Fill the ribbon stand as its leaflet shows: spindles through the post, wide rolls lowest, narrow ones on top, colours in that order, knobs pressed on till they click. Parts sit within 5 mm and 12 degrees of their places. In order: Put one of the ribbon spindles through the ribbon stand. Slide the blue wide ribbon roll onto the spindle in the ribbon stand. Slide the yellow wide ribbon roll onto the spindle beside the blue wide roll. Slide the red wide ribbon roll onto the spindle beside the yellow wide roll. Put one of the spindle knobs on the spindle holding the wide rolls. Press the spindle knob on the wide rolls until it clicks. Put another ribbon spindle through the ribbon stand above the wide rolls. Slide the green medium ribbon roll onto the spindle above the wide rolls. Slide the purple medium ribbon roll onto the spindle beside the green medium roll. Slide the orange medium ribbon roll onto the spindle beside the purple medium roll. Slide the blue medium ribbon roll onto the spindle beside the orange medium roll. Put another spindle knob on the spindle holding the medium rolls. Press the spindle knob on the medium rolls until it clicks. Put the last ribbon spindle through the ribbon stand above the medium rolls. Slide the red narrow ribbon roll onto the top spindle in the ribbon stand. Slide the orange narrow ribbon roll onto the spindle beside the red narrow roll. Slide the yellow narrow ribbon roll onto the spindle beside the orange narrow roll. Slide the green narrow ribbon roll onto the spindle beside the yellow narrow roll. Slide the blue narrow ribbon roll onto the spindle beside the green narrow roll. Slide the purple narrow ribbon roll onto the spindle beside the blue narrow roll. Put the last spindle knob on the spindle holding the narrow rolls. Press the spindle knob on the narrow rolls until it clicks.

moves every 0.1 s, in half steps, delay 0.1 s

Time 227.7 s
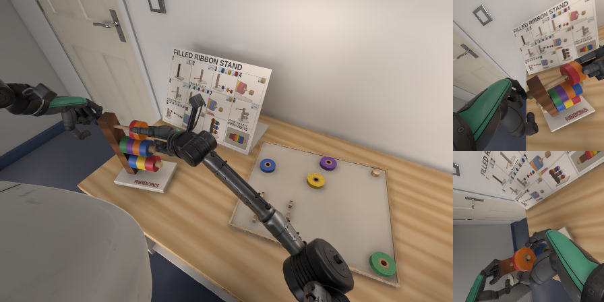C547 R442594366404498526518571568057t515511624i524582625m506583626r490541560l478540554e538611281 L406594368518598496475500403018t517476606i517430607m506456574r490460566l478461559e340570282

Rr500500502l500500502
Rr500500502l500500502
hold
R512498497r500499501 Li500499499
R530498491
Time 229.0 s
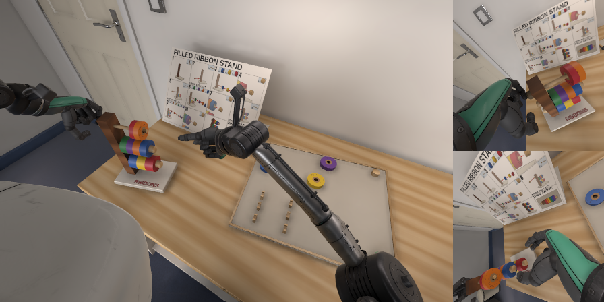C547 R480599361409532526541568561058t515510624i524582625m506583626r490540566l479540559e560602271 L406594368518598496475500403019t517476606i517430608m506456574r490460566l478461559e340571282

R604518493488502459500
R604518493488500459500
R602520493488500459500
R602520493488500459500 Li500500499
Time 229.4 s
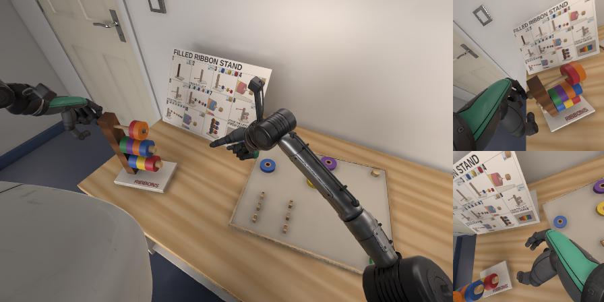C547 R501604359421558522559559556058t515510624i524582625m506583626r490540566l479540559e567595268 L406594368518598496475501403019t517476606i517429608m506456574r490460566l478461559e340570282

R602520493488502459500
R602520493488502459500
R600520493488500459500e519470487
R600520493488500459500
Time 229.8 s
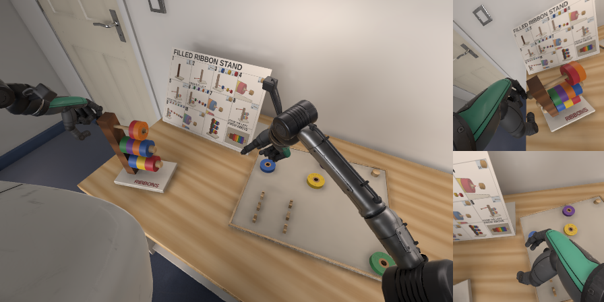C547 R520608358438576518572547551058t515510624i524582625m506583626r490540566l479540559e570591266 L406594368518598496475500403019t517476606i517429607m506456574r490460566l478461559e340570282

R602522493488502459500
R600522493488502459500
R600522493490502459500
R600522493490500459500 Li500501500
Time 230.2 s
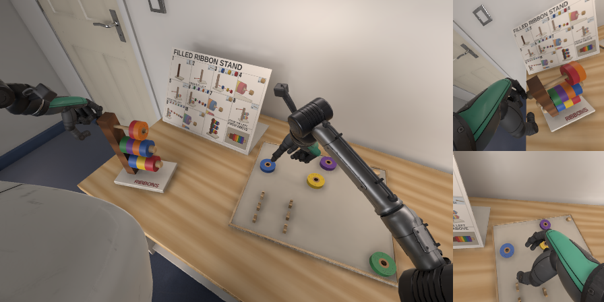C547 R544614356464593510584527547058t515510624i524582625m506583626r490540566l479540559e573586263 L406594368518598496475500403019t517476606i517429607m506456574r490460566l478461559e340570282

R596524493490500461500
R590524492490502461500e506488492
R574532494490502465500
R554542497491500472500
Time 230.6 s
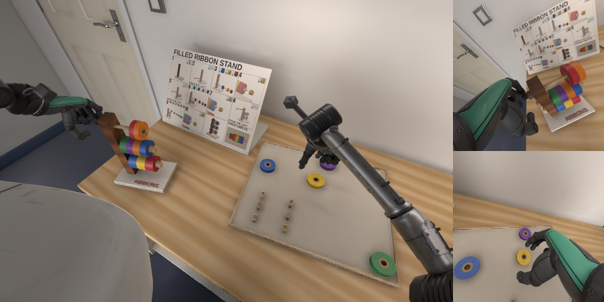C547 R563619354489599503589508545058t515510624i524582625m506583626r490540566l479540559e574584261 L406594368518598496475501403018t517476606i517430607m506456574r490460566l478461559e340570282

R530548497495500482500
R512542499499500488500 Li500500501
R502528500
R498512500500500496500
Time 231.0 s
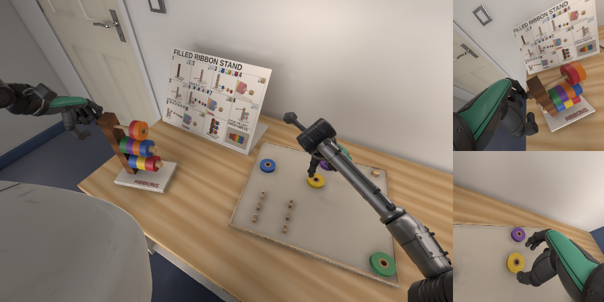C547 R567627353499600500589501545058t515510624i524582625m506583626r490540566l479540559e574586261 L406594368518598496475500403018t517476606i517430608m506456574r490460566l478461559e340570282

Li500499500
hold
R500500500
hold
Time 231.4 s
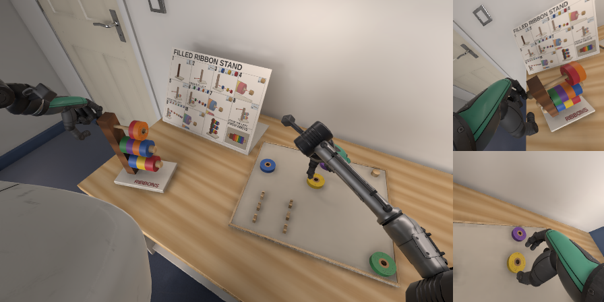C547 R567628353500600500589500545058t515510624i524582625m506583626r490540566l479540559e574587261 L406594368518598496475500403019t517476606i517429608m506456574r490460566l478461559e340570282

hold
R500516498 Li500500499
R498534498
R498546498
R498544500
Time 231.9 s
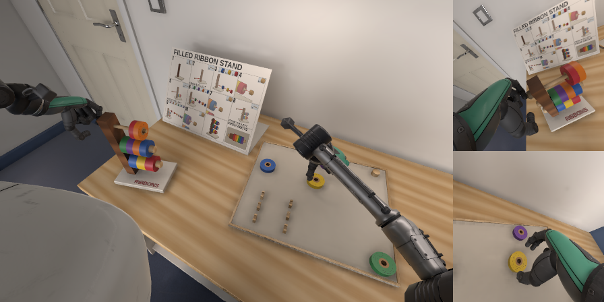C547 R567632353500600500589500545058t515510624i524582625m506583626r490540566l479540559e574589261 L406594368518598496475500403019t517476606i517429607m506456574r490460566l478461559e340570282

R500536500
R500526500
hold
hold
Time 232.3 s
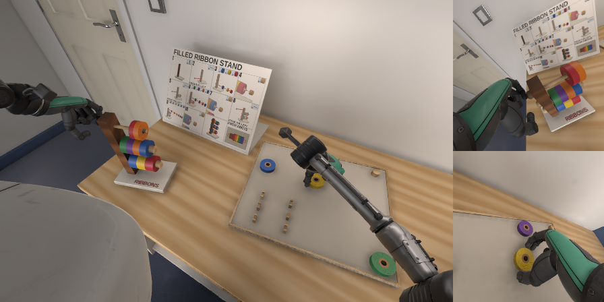C547 R567639353500600500589500545058t515510624i524582625m506583626r490540566l479540559e573591261 L406594368518598496475500403019t517476606i517429607m506456574r490460566l478461559e340570282

R500498500 Li500500501
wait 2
Rt500505500i500495500m500495500 Li500501500
hold
Rt500505500i500495500m500495500
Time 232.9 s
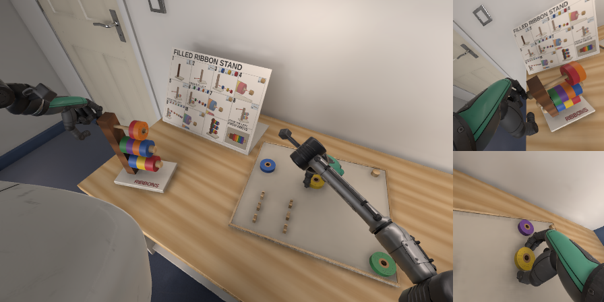C547 R567639353500600500589500545053t515513625i524580625m506581626r490540566l479540559e573591261 L406594368518598496475500403018t517476606i517430608m506456574r490460566l478461559e340570282

Rt500504500i500495500m500494500
Rt500499500i500499500m500499500
Rt500506499i499497499m500498499
Rt501514498i499495499m500495498r500500497l500500498
Rt501519497i499492499m500493498l501500497
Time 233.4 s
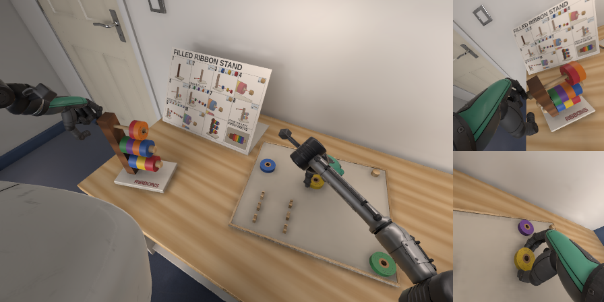C547 R567639353500600500589500545046t515515624i524577625m506576625r490540565l479540559e573591261 L406594368518598496475500403018t517476606i517430608m506456574r490460566l478461559e340570282

R500488500500500502500t501517497m500493498r500500497 Li500500499
R502466498502500506500t501517497i499490499m500491498r500500497l501501498e508482496
R496440500503500512500r500500497l500500498
R486420499505500518500r500500497l500500498
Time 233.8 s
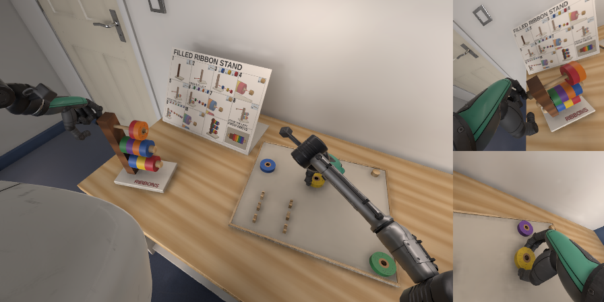C547 R567637353498600501589501545045t515517624i524577625m506576625r490540562l479540556e574590261 L406594368518598496475500403018t517476606i517430607m506456574r490460566l478461559e340570282

R462420502507498526500r500500497l500500498 Li500499500
R434440503508498532500
R414460506508498536500r500501498l500501498
R404470507510498539500e494502510 Li500500501
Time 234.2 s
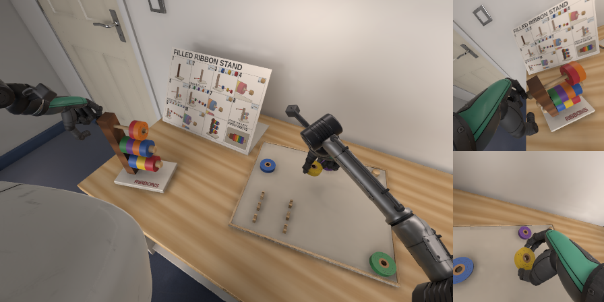C547 R557622354479597506587516547044t515517624i524576626m506576625r490540558l479540553e574587261 L406594368518598496475500403019t517476606i517429607m506456574r490460566l478461559e340570282

R402472507510500539500
R402472505510500539500r499501499l500501499
R402472505510498539500
R402472507512498539500
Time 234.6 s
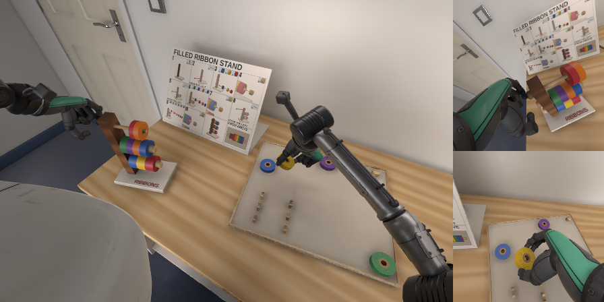C547 R536616356454588513580535549044t515517624i524576626m506576625r490541557l478542551e572588263 L406594368518598496475500403019t517476606i517429608m506456574r490460566l478461559e340570282

R402474507510498539500r500502499e489514512 Li500501500
R400474507510498539500
R402472505510498539500
R400474505510498541500
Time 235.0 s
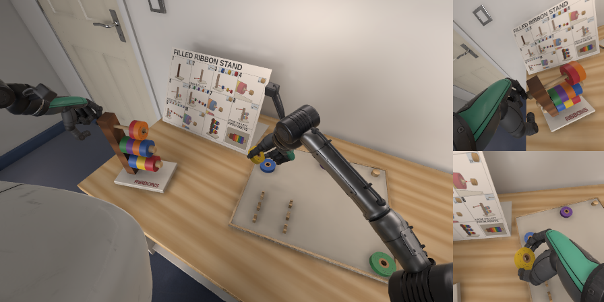C547 R515610358433572519568550553044t515517624i524576626m506576625r490543556l478542551e570592266 L406594368518598496475500403019t517476606i517430608m506456574r490460566l478461559e340570282

R402474507512500541500
R400474507512500539500 Li500500499
R400474505512498539500e475526517
R400474505510498539500e471526517
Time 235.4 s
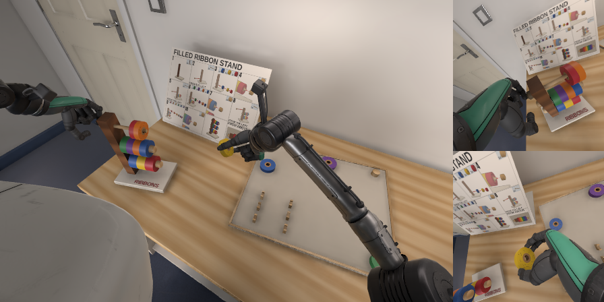C547 R494604360416550523553562557044t515517624i524576626m506576625r490543556l478542551e565598269 L406594368518598496475500403019t517476606i517430608m506456574r490460566l478461559e340570282

R400476507510498539500e467530518
R400474507512498539500
R402478505510498537500
R410476506510500535500
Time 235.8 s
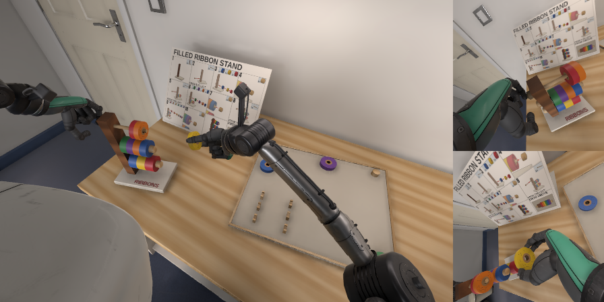C547 R473598361406524525535569563044t515517624i524576626m506576625r490543556l478542551e557604273 L406594368518598496475500403018t517476606i517430607m506456574r490460566l478461559e340570282

R420480506509500530500
R432484505507500526500 Li500500501
R446488505505500518500
R460494504504500510500
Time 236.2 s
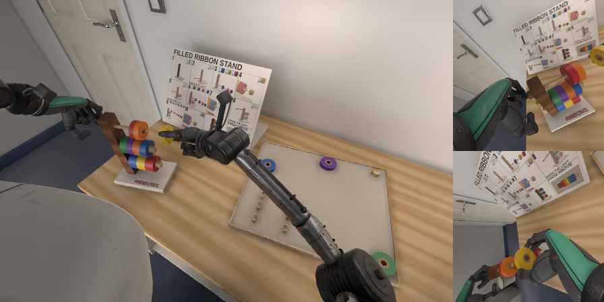C547 R457594363403504525521572567044t515517624i524576626m506576625r490543556l478542551e548610276 L406594368518598496475500403019t517476606i517430608m506456574r490460566l478461559e340570282

R476496503502500506500
R488500501
Re502496500
hold
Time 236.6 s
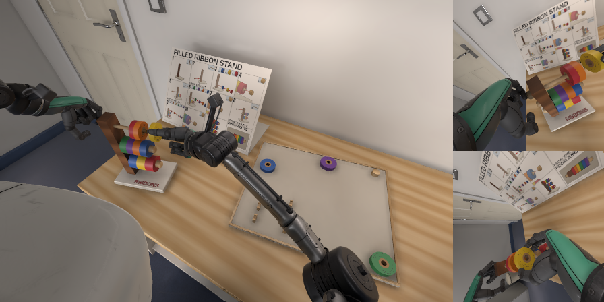C547 R453593364403500525518572568044t515517624i524576626m506576625r490543556l478542551e546611277 L406594368518598496475500403018t517476606i517430608m506456574r490460566l478461559e340570282

R502498500
hold
hold
Li500500499
hold
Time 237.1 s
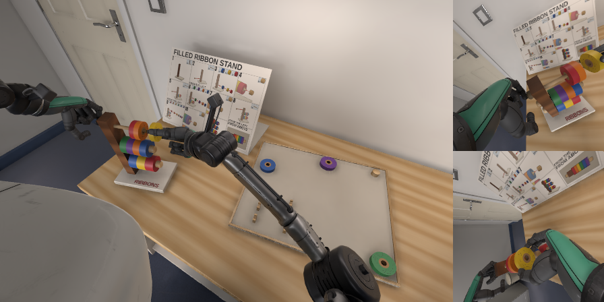C547 R453593364403500525518572568044t515517624i524576626m506576625r490543556l478542551e547610277 L406594368518598496475500403018t517476606i517430607m506456574r490460566l478461559e340570282

hold
R494500500502502502500
R488500501502504504500
R482502501502506506500 Li500499500
R482500501502506506500
R484500501 Li500500501
